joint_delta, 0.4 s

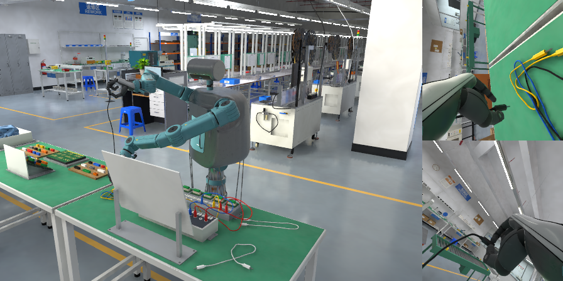R joints 121 16 -99 99 22 -80 95, 610 -14 570, 82 -1 -58, 58 0 82, 1, tips 18 35 107, 19 56 108, 6 45 63. L joints 69 -10 -84 39 17 -73 39, 614 43 110, 8 58 -81, -97 22 6, 14, tips 15 -26 124, 15 -67 125, 6 -43 74. Torso joints 380. Base. Camera 866 1758 832, -41 -87 -28, -90 43 1

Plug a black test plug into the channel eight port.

R500500500500500500500499t502519489i504483487m500500500 L493513499509494509502499t500500500i499500500m500500500 B500500500
